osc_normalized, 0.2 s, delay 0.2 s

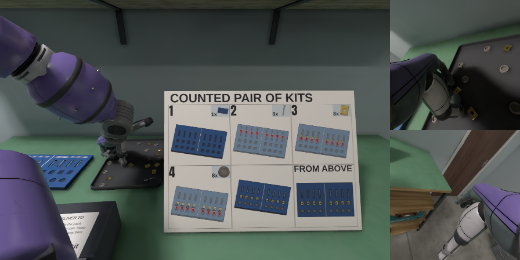R 332 -397 240, 18 0 -98, 98 0 18, 96, tips 15 -12 123, 21 106 124, 4 106 125, -13 107 122. L 368 598 4, 0 3 -100, 1 -100 -3, 11, tips 17 -28 106, 18 -66 108, 6 -44 74, -10 -40 66. Base. Head 45 27. Camera 194 66 369, 63 63 -45, 71 -71 0

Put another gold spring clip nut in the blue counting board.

[0.000, 0.000, 0.000, 0.000, 0.000, 0.000, -1.00, 0.000, 0.000, 0.000, 0.000, 0.000, 0.000, 0.000, 0.000, 0.000, 0.000, 0.000, 0.000, 0.000, 0.000, 0.000, 0.000, 0.000, 0.000, 0.77, 0.000, 0.000, 0.000, -0.004, 0.008, -0.001, 0.000, 0.000, 0.000, 0.000, 0.000, 0.000, 0.000, 0.000, 0.000, 0.000, 0.000]
